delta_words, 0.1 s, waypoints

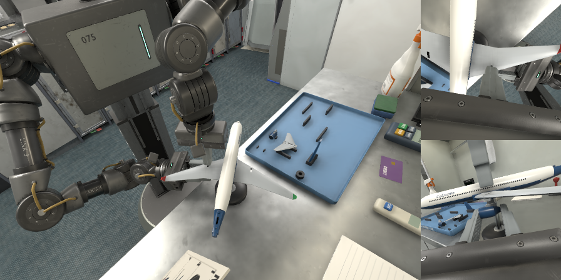R -62 493 357, 96 -16 -22, -22 0 -97, 35. L -57 436 352, 1 100 0, -98 0 22, 0. Base. Camera 574, -8 72 69, 99 11 0

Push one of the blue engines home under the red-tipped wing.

R left 1 up 3 close 34 L down 5 B500500500
